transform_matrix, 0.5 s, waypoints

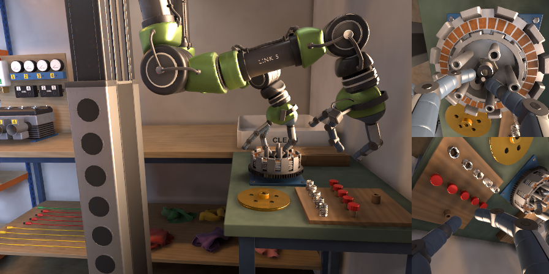R 511 -206 1007, -6 49 -87, -70 60 39, 63, tips 0 -34 146, 12 1 142, -12 90 139. L 386 17 934, -16 -1 -99, 99 -6 -16, 51, tips 0 16 146, 12 -15 147, -12 -91 138. Base. Camera 296 -873 1167, -13 97 -20, 99 12 -3
right matrix: -0.716 -0.696 -0.060 0.511 -0.629 0.604 0.490 -0.206 -0.305 0.389 -0.870 1.007; gripper: 0.063; thumb: 0.000 -0.034 0.146; index: 0.012 0.001 0.142; middle: -0.012 0.090 0.139
left matrix: 0.059 0.985 -0.160 0.386 0.998 -0.062 -0.009 0.017 -0.019 -0.160 -0.987 0.934; gripper: 0.051; thumb: 0.000 0.016 0.146; index: 0.012 -0.015 0.147; middle: -0.012 -0.091 0.138
base: 0.000 0.000 0.000

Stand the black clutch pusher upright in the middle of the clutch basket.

right matrix: -0.716 -0.696 -0.060 0.511 -0.629 0.604 0.490 -0.206 -0.304 0.389 -0.870 1.006; gripper: 0.064; index: 0.012 0.002 0.142; middle: -0.012 0.089 0.139
left matrix: 0.058 0.985 -0.160 0.386 0.998 -0.061 -0.010 0.017 -0.019 -0.159 -0.987 0.934; gripper: 0.028; thumb: 0.000 0.007 0.143; index: 0.012 -0.001 0.142
